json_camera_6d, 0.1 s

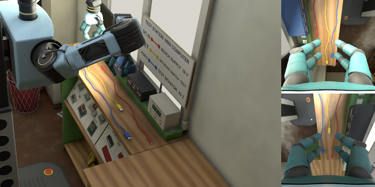R -93 -101 1768, -10 80 59, 88 -20 42, 31, tips 19 -23 131, 19 24 131, -19 24 131, -19 -25 131. L -223 -263 1964, -10 80 59, -88 20 -42, 31, tips 19 23 131, 19 -24 131, -19 -25 131, -19 24 131. Base. Camera 1168, 10 -80 -59
{"right": {"position": [-0.093, -0.101, 1.768], "rotation": [-0.460, -0.562, 0.688, 0.882, -0.203, 0.424], "gripper": 0.031, "thumb": [0.019, -0.023, 0.131], "index": [0.019, 0.024, 0.131], "middle": [-0.019, 0.024, 0.131], "ring": [-0.019, -0.025, 0.131]}, "left": {"position": [-0.223, -0.263, 1.964], "rotation": [0.460, 0.562, -0.688, -0.883, 0.205, -0.423], "gripper": 0.031, "thumb": [0.019, 0.023, 0.131], "index": [0.019, -0.024, 0.131], "middle": [-0.019, -0.025, 0.131], "ring": [-0.019, 0.024, 0.131]}, "base": [0.000, 0.000, 0.000]}

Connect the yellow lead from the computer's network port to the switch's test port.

{"right": {"position": [-0.094, -0.080, 1.786], "rotation": [-0.460, -0.561, 0.688, 0.882, -0.203, 0.424], "gripper": 0.003, "thumb": [0.019, -0.006, 0.125], "index": [0.019, -0.003, 0.121], "middle": [-0.019, -0.003, 0.121], "ring": [-0.019, 0.002, 0.121]}, "left": {"position": [-0.248, -0.276, 2.015], "rotation": [0.460, 0.563, -0.686, -0.883, 0.205, -0.423], "gripper": 0.002, "thumb": [0.019, 0.006, 0.125], "index": [0.019, 0.003, 0.121], "middle": [-0.019, 0.002, 0.121], "ring": [-0.019, -0.003, 0.121]}, "base": [0.000, 0.000, 0.000]}
